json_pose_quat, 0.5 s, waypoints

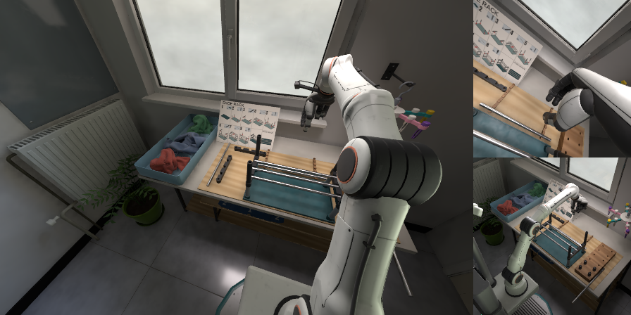R 771 52 317, -10 0 -99, 99 -1 -10, 28, tips 21 42 176, 34 91 178, 9 91 178, -14 57 94, -30 55 84. Base. Camera 22 180 731, 70 22 -68, 29 -96 0
{"arm": {"position": [0.771, 0.052, 0.317], "rotation": [0.037, -0.709, -0.703, 0.037], "gripper": 0.028, "thumb": [0.021, 0.042, 0.176], "index": [0.034, 0.091, 0.178], "middle": [0.009, 0.091, 0.178], "ring": [-0.014, 0.057, 0.094], "little": [-0.030, 0.055, 0.084]}, "base": [0.000, 0.000, 0.000]}

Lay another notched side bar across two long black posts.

{"arm": {"position": [0.770, 0.053, 0.317], "rotation": [0.036, -0.709, -0.703, 0.039], "index": [0.034, 0.092, 0.178], "middle": [0.008, 0.091, 0.178]}, "base": [-0.001, 0.141, 0.002]}
